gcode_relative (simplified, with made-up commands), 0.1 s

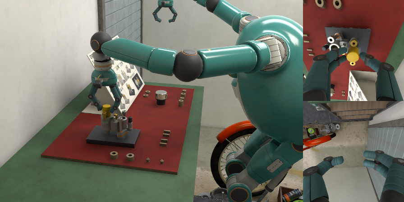R 540 -526 298, 1 0 -100, 100 1 1, 42, tips 0 -30 129, 12 29 130, -12 29 130. L 610 372 136, -2 -4 -100, 100 2 -2, 30, tips 0 24 145, 12 -23 146, -12 -23 147. Base. Camera 262 1387 610, 16 -91 -39, -98 -19 2

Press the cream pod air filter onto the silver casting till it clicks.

T1 G91 G1 X0.0 Y0.0 Z0.0 A0.0 B0.0 C0.0 S42.0
T2 G91 G1 X0.0 Y0.0 Z10.0 A0.0 B0.0 C0.0 S40.1
T2 M100 (thumb) 0.0 9.7 0.1
T2 M100 (index) 0.0 -8.7 0.0
T2 M100 (middle) 0.0 -8.9 0.1
